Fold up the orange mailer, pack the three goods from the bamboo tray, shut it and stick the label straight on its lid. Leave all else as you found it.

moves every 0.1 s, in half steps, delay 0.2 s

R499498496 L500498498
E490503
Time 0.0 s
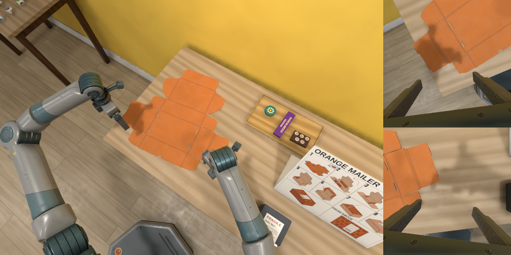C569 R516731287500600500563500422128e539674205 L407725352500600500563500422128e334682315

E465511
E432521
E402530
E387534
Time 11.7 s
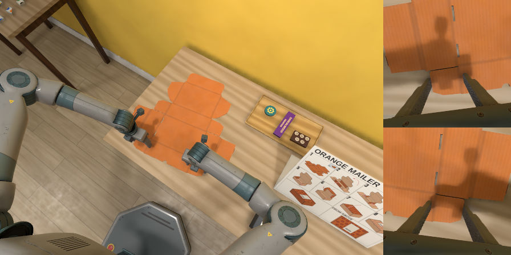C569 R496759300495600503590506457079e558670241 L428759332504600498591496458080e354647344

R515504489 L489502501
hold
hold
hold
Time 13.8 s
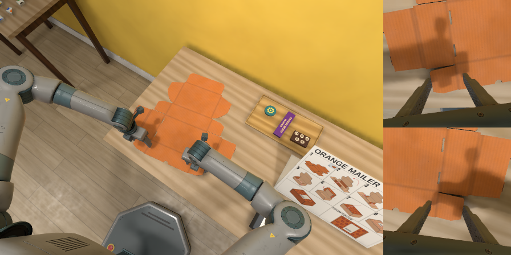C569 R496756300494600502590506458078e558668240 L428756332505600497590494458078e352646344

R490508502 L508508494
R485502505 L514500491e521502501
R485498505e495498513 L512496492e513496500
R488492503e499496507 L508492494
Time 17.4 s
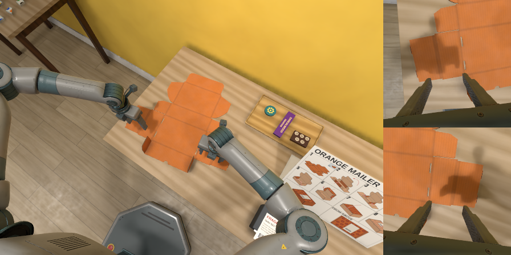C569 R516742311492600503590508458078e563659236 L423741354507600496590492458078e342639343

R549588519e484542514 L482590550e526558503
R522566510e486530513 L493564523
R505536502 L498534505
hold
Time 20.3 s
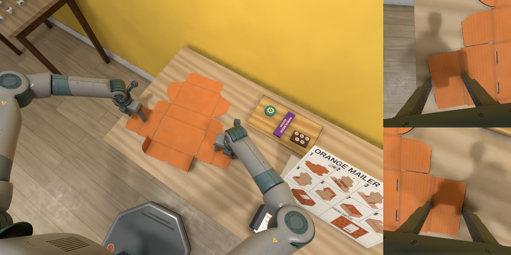C569 R529759318495600502591506458079e559666239 L419759367505600498591495459079e346649343

R486446502 L510446493
R481428507 L517428490
R474420510 L525420486
R466422513 L530422484e509458500
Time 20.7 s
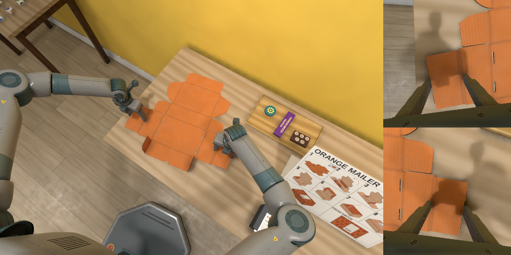C569 R528753318495600502591506458079e560664239 L419753367505600498591495459079e345645343

R463424515 L535424481e513460500
R456422518503500507500 L542422481497500493500e511462499
R452420520506500513495 L548420475494500487495e504468498
R442420522508500518500 L555420472492500482500
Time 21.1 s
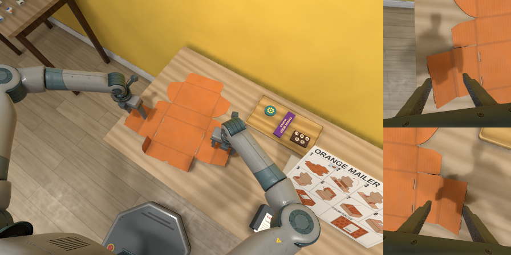C569 R524743320494600503591506459079e560658241 L423742365505600498591494459079e346638343

R435422526509500520490 L563422469491500480490
R424430531510500522500e490484520 L572432465489502476500
R415444535511500524488e488492521 L583444459488502475489
R405462542513500527500 L594462454487500473500
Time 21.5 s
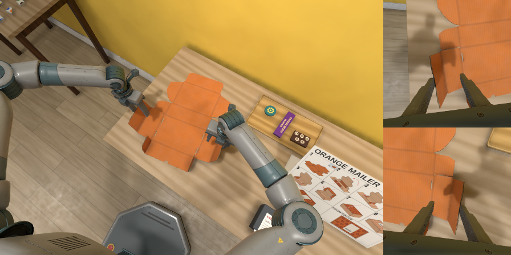C569 R515730324486599507590516459065e559655242 L432730361514599494590485460065e346635343

R399480544513500529489 L599480452487500471488e534526506
R396498546513500529500 L603498452487500471500
R399510543513500527500 L598510455487500473500
R420516533509500520500 L577516462491500480500
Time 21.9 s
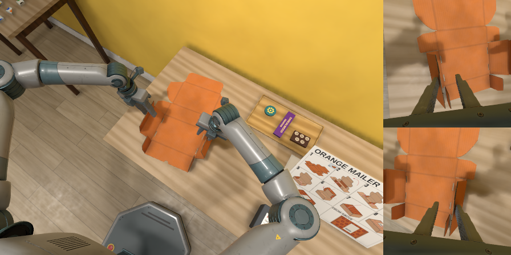C569 R500724331472595513586531460042e557656246 L447724354528595487587469461042e349637344

R457512518 L541512479
R528494489 L473496513
R588478466501500502510 L416478543501500497510e430496493
R604474463497500495500e538476449 L404474554504500505500
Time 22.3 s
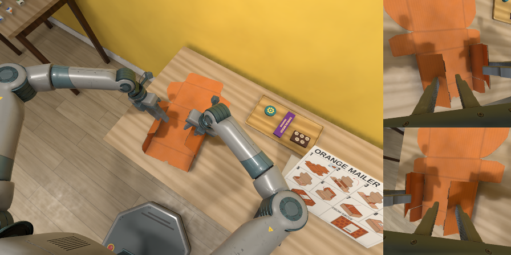C569 R488726336462591517583542462042e554661248 L459726349537591482583459462042e352642344

R588480477492500484516 L424478551508500516526
R593490510487500466500 L446490574515500533500
R612502543480500452510 L457502612522500547536
R610526579477500451500 L487528634523500549500
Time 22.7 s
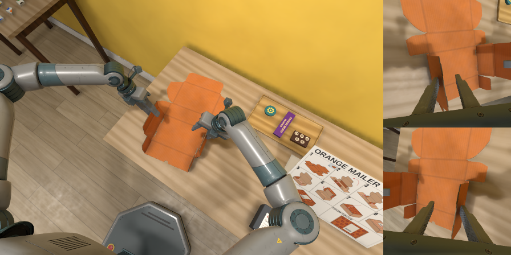C569 R503723331466593515584537461068e559656243 L445723357534593485585463462056e345638343

R584554600481500458500 L519554630519500542500
R548594588487500473500 L535594594513500527500e649556499
R522626562 L533626557
R505650531e436578547 L521650526
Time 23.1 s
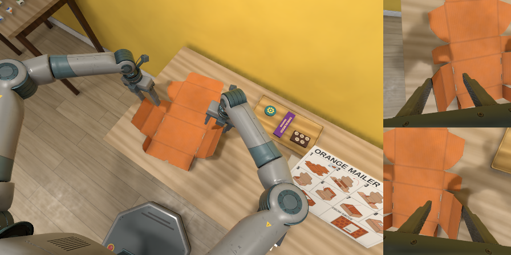C569 R519728344489599504590512459078e546654260 L444728377510599494590488459078e366639344

R497652512 L512654508
R495624503503500497500 L505624497503500501500
R494582501 L505584496
R497540499 L503540497
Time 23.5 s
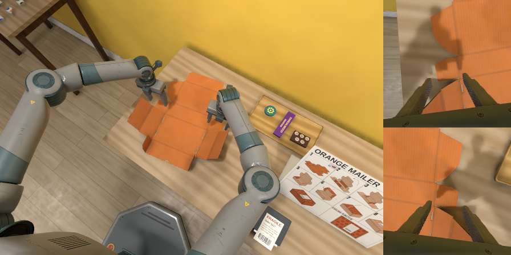C569 R521751350493600502591507459078e537666266 L448751383506600496591493459078e376654343

hold
L498504496
R499502498
hold
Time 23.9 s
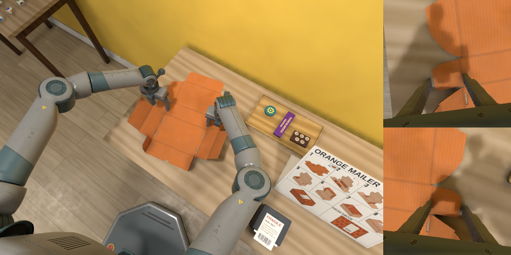C569 R520759350494600503591507459078e536669266 L448759382506600497591493459078e378657342

hold
R485502511 L514500496500498500500
R475500523501498502500 L527500496
R478500524 L525500497
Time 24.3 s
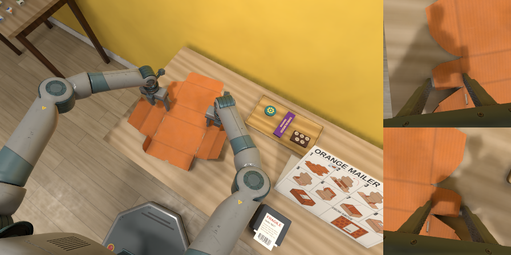C569 R520759350495600502591506459079e535669267 L448759382505600497591494459079e378658342

R491496513 L511494499
R493476508 L506474499e507488501
R488454508 L509452496e502474504
R483442506 L514442491e503468503
